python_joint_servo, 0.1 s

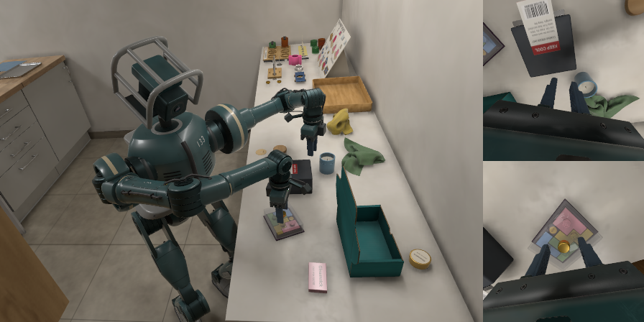R joints 102 -17 -99 74 -75 81 -123, 362 178 53, 1 1 -100, 53 -85 0, 55. L joints -49 81 76 126 101 -115 -129, 275 423 139, 1 0 -100, -37 93 0, 25. Torso joints 266. Base. Camera 952 -367 851, -67 46 -58, 63 77 -11
right.servo_j([1.786, -0.295, -1.725, 1.289, -1.317, 1.417, -2.154])
right.gripper.move(0.055)
left.servo_j([-0.857, 1.405, 1.327, 2.191, 1.756, -2.005, -2.256])
left.gripper.move(0.025)
torso.move(0.266)
base.move(0.000, 0.000, 0.000)

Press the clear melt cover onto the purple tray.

right.servo_j([1.839, -0.263, -1.674, 1.336, -1.284, 1.459, -2.134])
right.gripper.move(0.070)
